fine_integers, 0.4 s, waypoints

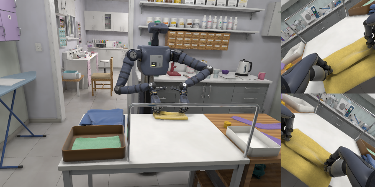R 445 -81 37, 11 12 -99, 99 -14 9, 0, tips 14 39 125, 20 52 126, 4 53 125, -13 47 121, -28 49 109. L 480 96 37, 6 -16 -99, -97 21 -9, 0, tips 13 -50 122, 22 -49 125, 3 -49 125, -13 -47 122, -28 -49 109. Base. Camera 1665 -623 614, -91 28 -31, 28 96 4
44501,-8144,3651,-23409,-20482,-2523,0,1431,3869,12467,2007,5242,12620,353,5270,12482,-1284,4731,12133,-2777,4895,10928,47982,9592,3659,19260,-24018,2483,0,1319,-4973,12211,2232,-4920,12533,328,-4900,12467,-1277,-4704,12188,-2763,-4941,10875,0,0,0

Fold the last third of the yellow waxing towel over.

44401,-8161,3697,-23378,-20443,-2414,3469,1491,1996,12421,2050,7275,12514,385,7059,12503,-1282,6726,12151,-2886,7065,10978,48356,9548,3773,19196,-24033,2278,2958,1509,-2460,12415,2212,-7088,12559,346,-7156,12601,-1339,-7071,12178,-2881,-7013,10993,-12,0,-4
